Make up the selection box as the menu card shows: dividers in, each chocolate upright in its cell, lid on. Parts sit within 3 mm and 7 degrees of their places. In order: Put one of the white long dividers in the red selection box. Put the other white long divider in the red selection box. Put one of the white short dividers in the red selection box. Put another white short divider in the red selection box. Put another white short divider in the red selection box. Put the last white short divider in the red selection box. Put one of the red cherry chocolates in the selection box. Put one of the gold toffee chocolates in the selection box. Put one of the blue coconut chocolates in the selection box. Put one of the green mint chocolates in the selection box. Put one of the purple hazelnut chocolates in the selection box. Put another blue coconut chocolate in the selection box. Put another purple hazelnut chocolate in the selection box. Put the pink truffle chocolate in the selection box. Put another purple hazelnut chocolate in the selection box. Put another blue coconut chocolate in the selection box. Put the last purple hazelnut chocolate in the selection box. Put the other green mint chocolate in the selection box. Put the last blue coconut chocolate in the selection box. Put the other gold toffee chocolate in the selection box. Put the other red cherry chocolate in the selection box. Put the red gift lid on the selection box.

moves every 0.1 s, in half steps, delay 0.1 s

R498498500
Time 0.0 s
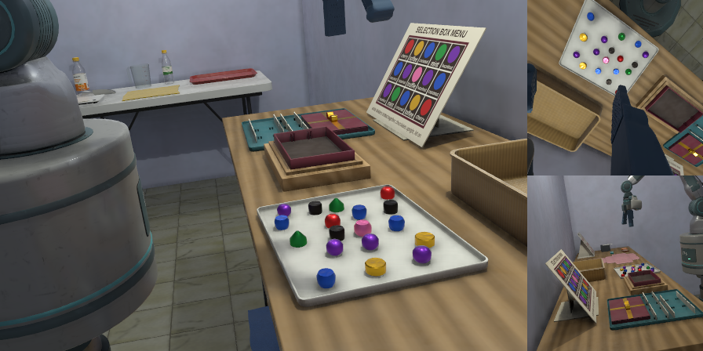C519 R526514439499600500455500589090e444401433

R496502500
R496514500e502518502
R496530500e502534500
R498544500e504546502
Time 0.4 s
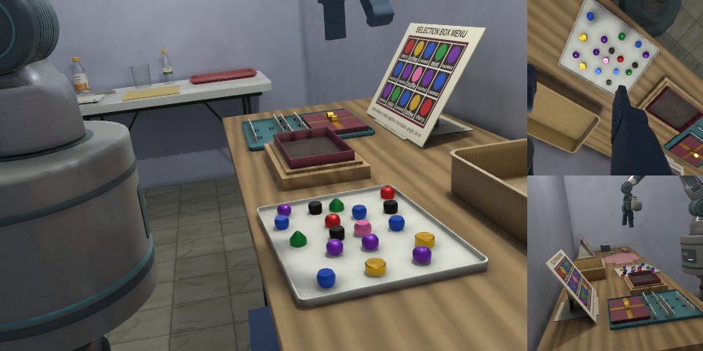C519 R525517439499600500455500589090e445402433

R498552502e508546501
R498548502e506546501
R498542500e502544502
R498538500e500544500
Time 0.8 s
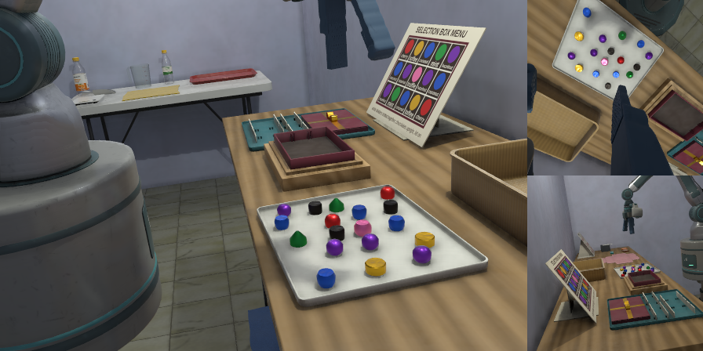C519 R526527439499600500455500589090e446411433

R496538500e502544500
R496540500e502544502
R498540500e502544500
R498536500e500544500
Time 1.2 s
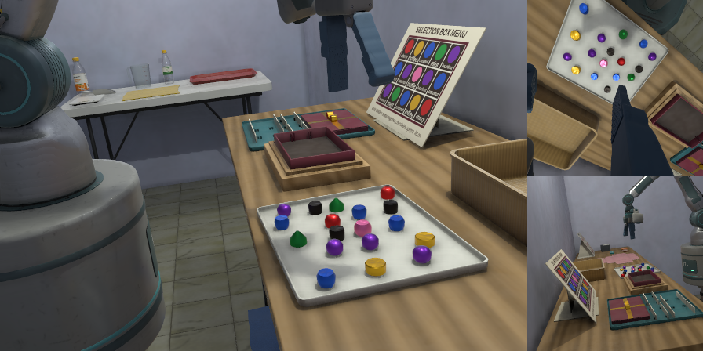C519 R525536439499600500455500589090e445420433

R498524500e496538500
hold
hold
hold
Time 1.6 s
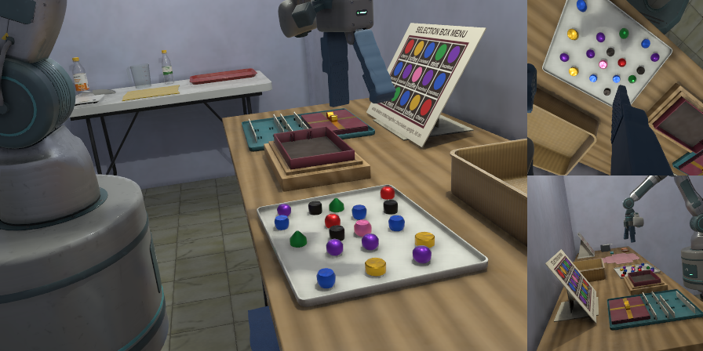C519 R526540439499600500455500589090e444427432

hold
hold
B500501500
B501507500
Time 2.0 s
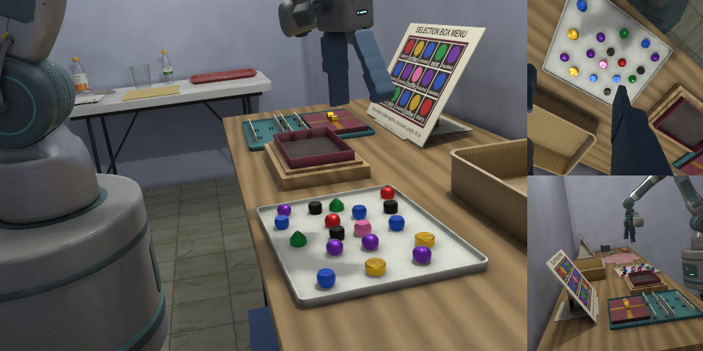C519 R526540439499600500455500589090e444427432

B503518500
B506531500
B508542500
B509551500
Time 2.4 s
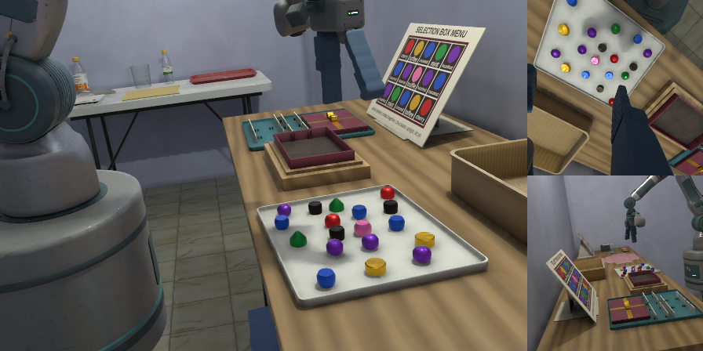C519 R523540447499600500455500589090e442427439

B510559501
B512564501
B512567501
B512567500
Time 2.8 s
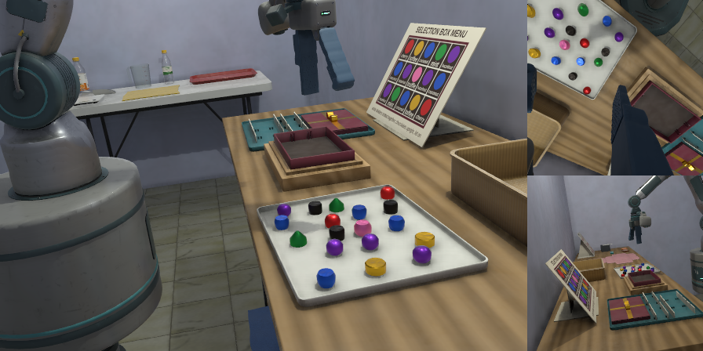C519 R516540472499600500455500589090e436427462

B511564500
B511558500
B509551501
B508542501
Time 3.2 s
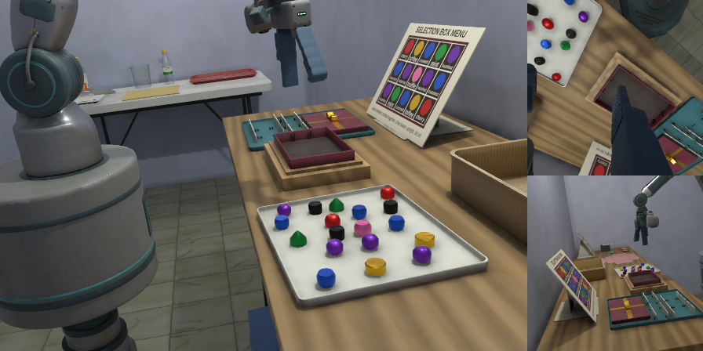C519 R509540497499600499455500589090e428427488

R498498498 B506531500
B503518500
hold
hold
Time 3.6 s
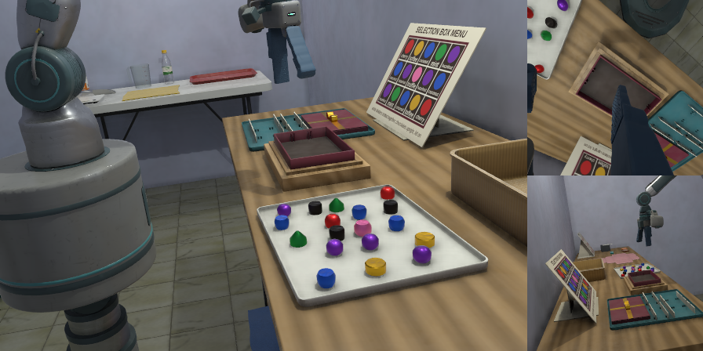C519 R505540509499600499455500589090e425427501

hold
hold
hold
hold
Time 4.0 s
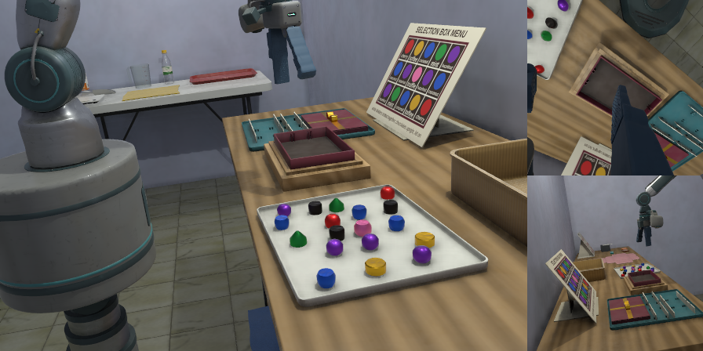C519 R506541508499600500455500589090e425427502

hold
R492504523500512500460
R485512548500526500460
R477522577500540500460
R475528595500550500460
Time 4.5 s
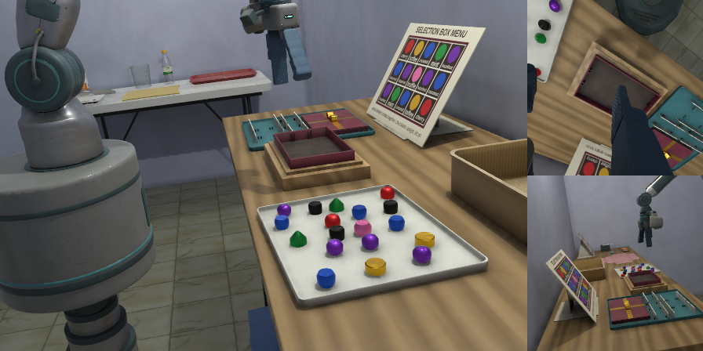C519 R504542512499600500463500593086e425427503

R472532605500556500460
R472532607502556498460
R470530605502556498461
R470530605502558500500
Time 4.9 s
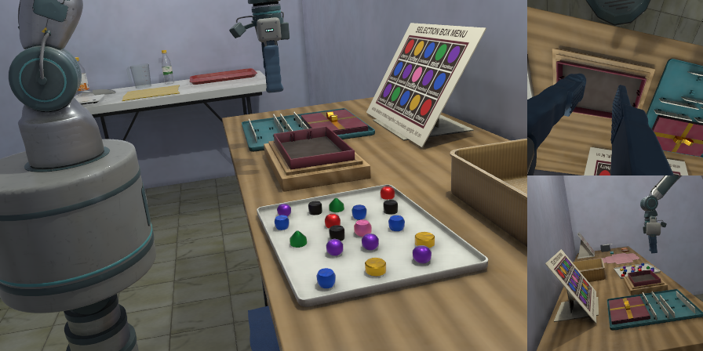C519 R500549533499600499501501600029e426428511

R470532605502558500500
R472532607502556500500
R472530607504556500500
R472532605504558500500
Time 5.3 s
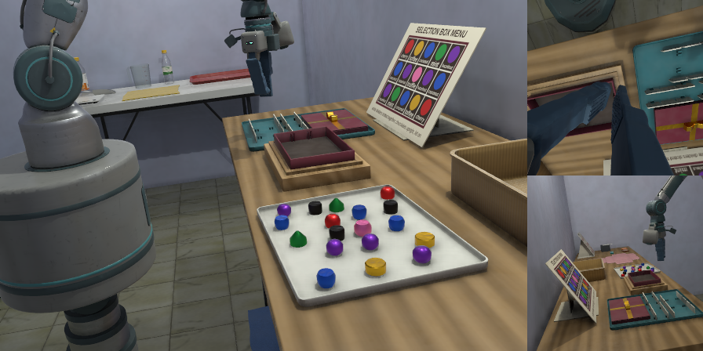C519 R493556558499600499546502589009e430433523

R472532605502558500500
R472532605502556500500
R472532605502556500500
R472532603502556500500
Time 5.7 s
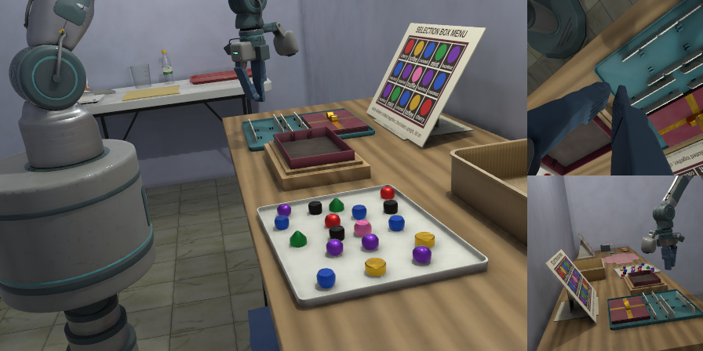C519 R489563577499600499575501567009e432437533

R472532603502558500500
R474534601502556500500
R477550589502548500500
R481566570502538500500
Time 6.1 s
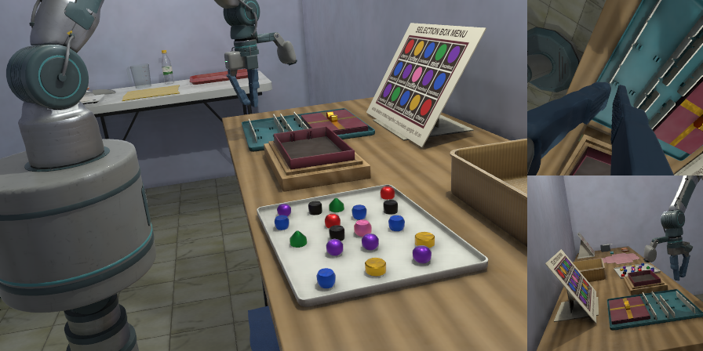C519 R484570599499600499595501531009e433444546

R488566541502524500500
R496552517502512498500
R500528502
hold
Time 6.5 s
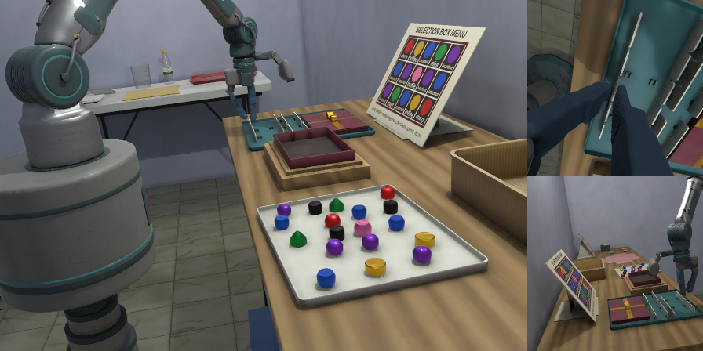C519 R481583609500600499599500512009e436453556

hold
hold
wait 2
R500496496
hold
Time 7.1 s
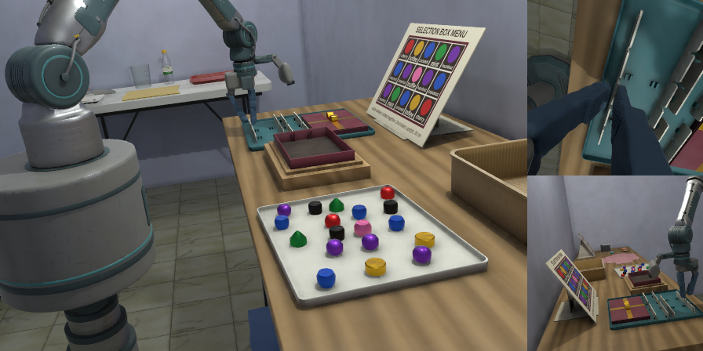C519 R481585609500600499599500512009e436454557

hold
R498496498
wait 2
R503500494
R505504491
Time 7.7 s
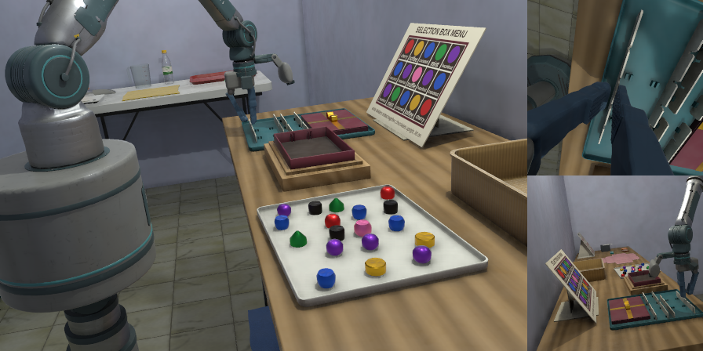C519 R481584609500600499599500512009e436454556

R503518494
R500530498
R498532498
R498524496
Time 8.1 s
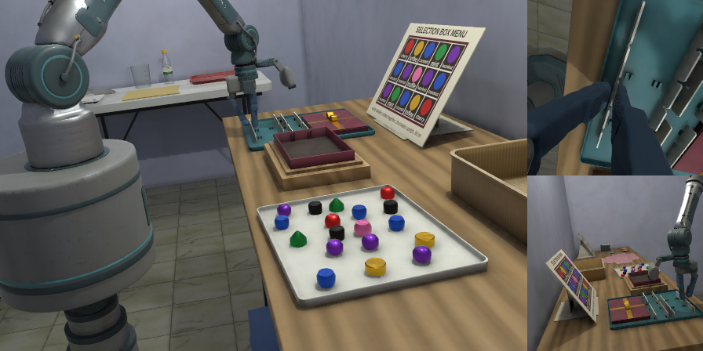C519 R482588609500600499599500512009e438456557

R498512496
hold
hold
R500498498502500500492
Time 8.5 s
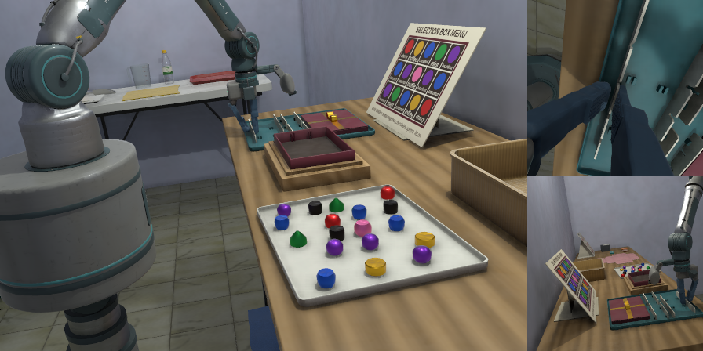C519 R482592608500600499599500512009e439458559

hold
R500496498
hold
hold
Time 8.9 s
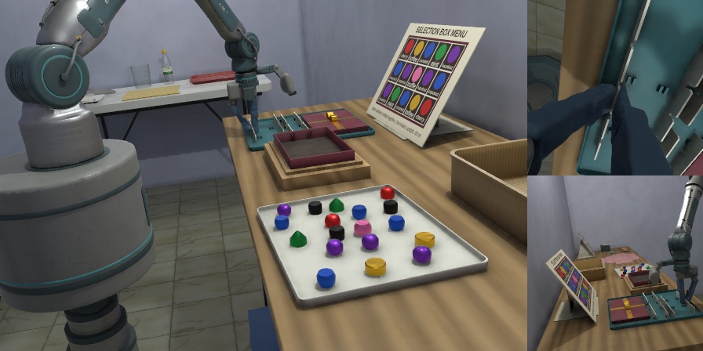C519 R482592608500600500599500512002e439458558

hold
hold
hold
R498476498
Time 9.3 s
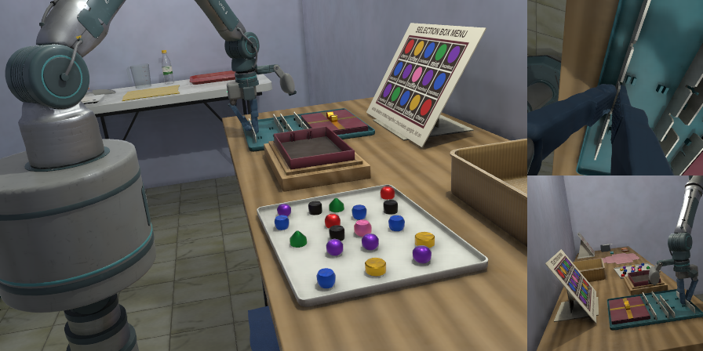C519 R482592608500600500599500512002e439458558

R500450496
R501418492
R506408483
R522424456
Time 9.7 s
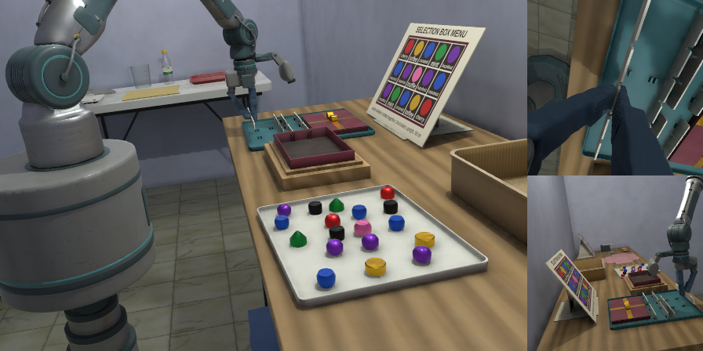C519 R482580608501600501599499512002e436452555

R537456424
R547480405498498500500
R549492401
R551496403
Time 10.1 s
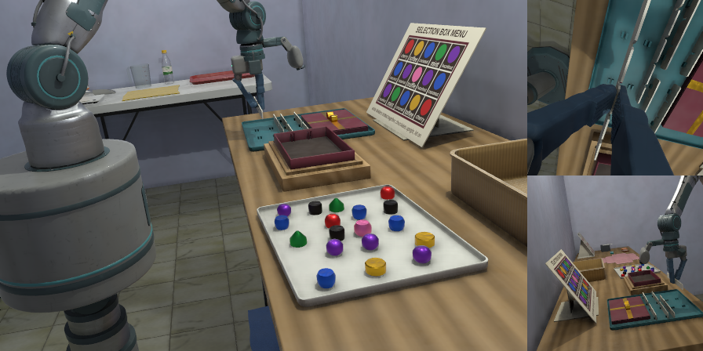C519 R490572593500600500599500513002e436445545

R551498401500500498500
R551498401
R549498401
R549498401498500498500
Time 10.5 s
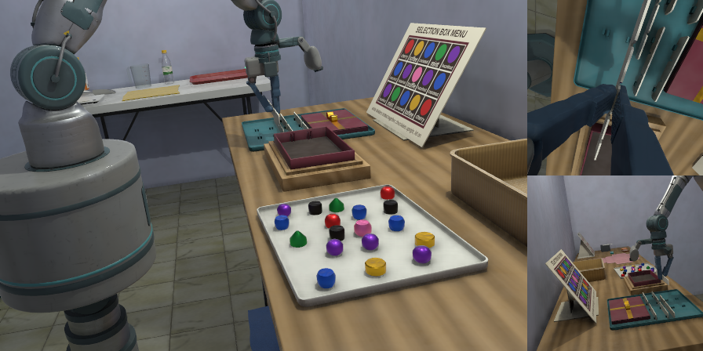C519 R500572572501600501599499513002e440443535

R551498401498500496500
R551498401
R549498403500498498500
R549498403
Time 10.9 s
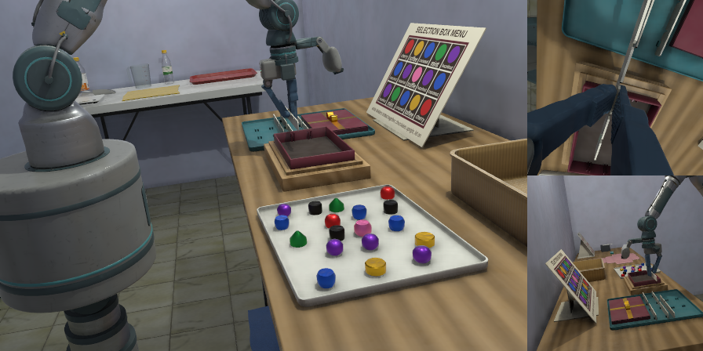C519 R510572552502600501599498513001e445442525

R549498403
R549498403498500496500
R543500409
R532512435
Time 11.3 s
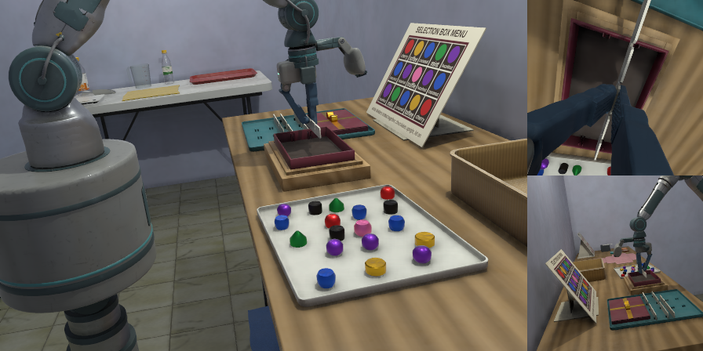C519 R521572532503600501599497514001e450443515

R519522464
R507518487
hold
hold
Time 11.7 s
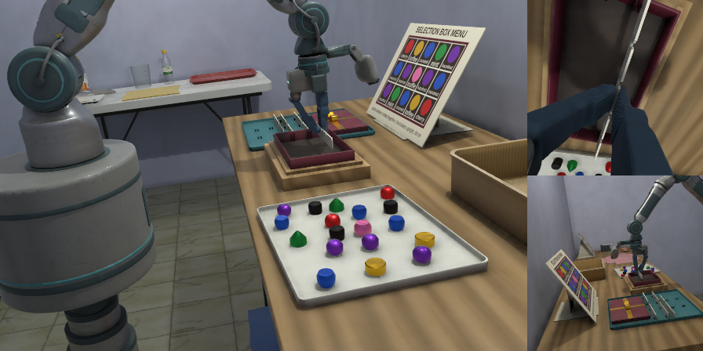C519 R524576525503600500599497514001e454446511

hold
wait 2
R496498502
hold
R496498502
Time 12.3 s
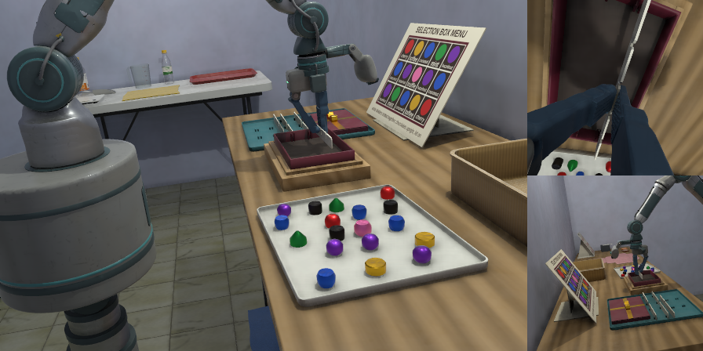C519 R524576525503600500599497514001e454446511

hold
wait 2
R496506502
R496512504500500502500
R496518504
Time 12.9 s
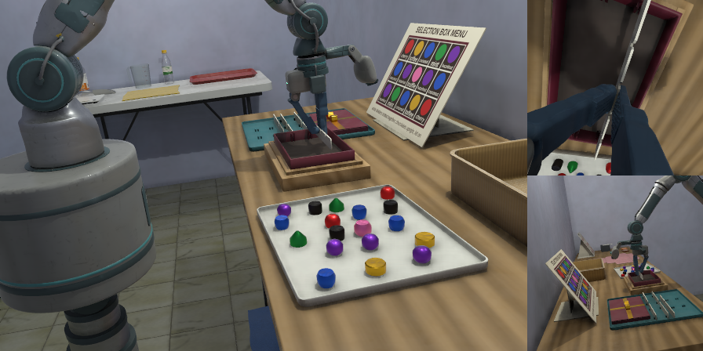C519 R524577525503600500599497514001e454446511

R498518502
R496520500
R496522500
R498524502
